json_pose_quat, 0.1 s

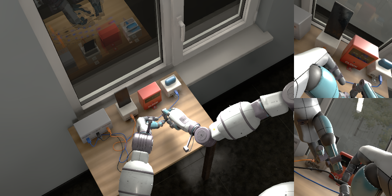R 846 -9 53, 57 22 -79, 80 8 59, 0, tips 24 44 133, 27 70 135, 9 55 82. L 845 37 85, 6 -81 -59, -84 -35 41, 9, tips 21 -37 153, 24 -79 154, 9 -54 93. Base. Camera 81 417 1946, 43 -19 -88, -51 -86 -7
{"right": {"position": [0.846, -0.009, 0.053], "rotation": [0.153, 0.617, 0.718, 0.283], "gripper": 0.000, "thumb": [0.024, 0.044, 0.133], "index": [0.027, 0.070, 0.135], "middle": [0.009, 0.055, 0.082]}, "left": {"position": [0.845, 0.037, 0.085], "rotation": [0.385, 0.787, -0.417, 0.240], "gripper": 0.009, "thumb": [0.021, -0.037, 0.153], "index": [0.024, -0.079, 0.154], "middle": [0.009, -0.054, 0.093]}, "base": [0.000, 0.000, 0.000]}

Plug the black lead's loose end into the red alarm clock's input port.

{"right": {"position": [0.858, -0.017, 0.057], "rotation": [0.170, 0.587, 0.724, 0.320], "thumb": [0.024, 0.047, 0.132], "index": [0.027, 0.068, 0.134]}, "left": {"position": [0.846, 0.037, 0.086], "rotation": [0.385, 0.788, -0.416, 0.241], "thumb": [0.022, -0.037, 0.153], "index": [0.023, -0.079, 0.154]}}
